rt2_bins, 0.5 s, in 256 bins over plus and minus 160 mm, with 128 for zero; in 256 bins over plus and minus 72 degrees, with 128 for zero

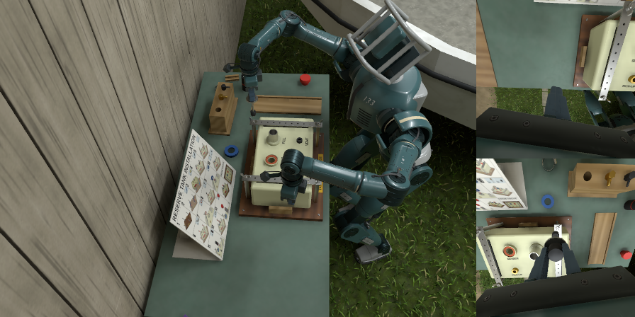R 501 -167 319, -1 0 -100, -14 -99 0, 27. L 491 331 291, -1 0 -100, -51 -86 0, 0. Base. Camera 761 1151 1593, -8 -62 -78, -97 22 -8

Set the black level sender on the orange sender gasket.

0 120 214 119 128 128 131 255 128 128 128 128 128 128 255 128 128 128
